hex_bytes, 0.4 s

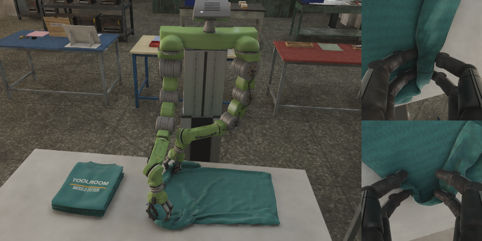R -79 1134 997, 13 97 -19, 94 -18 -29, 41, tips 18 -28 147, 18 29 147, -18 29 146, -18 -29 146. L -42 1134 1346, -30 95 4, -95 -31 10, 15, tips 18 16 146, 18 -15 146, -18 -14 146, -18 14 146. Base. Camera 1160, 1 51 86, 100 -1 0

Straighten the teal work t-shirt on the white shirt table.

7CA79C75E8488097F79B18007F380080080D80080080D8008007F380080189F7AA80080080091E8008E78038006F780D8006F78038008FC803800800800
